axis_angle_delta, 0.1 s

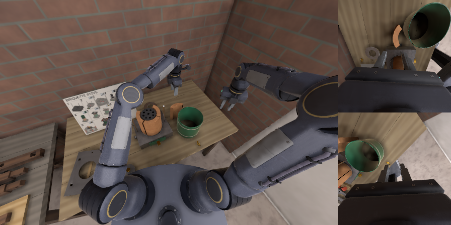R 427 -346 1103, 0 0 -100, -37 -93 0, 32. L 596 -74 1087, 0 0 -100, -96 -29 0, 46. Base. Camera 47 -8 1593, 60 -4 -80, -6 -100 0

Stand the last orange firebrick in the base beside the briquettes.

right position: -0.1 0.1 0.0; rotation: -0.71 -0.67 0.21 0.1
left position: 0.0 0.0 0.0; rotation: -0.58 -0.75 0.31 0.1
base: 0.9 -2.1 0.0
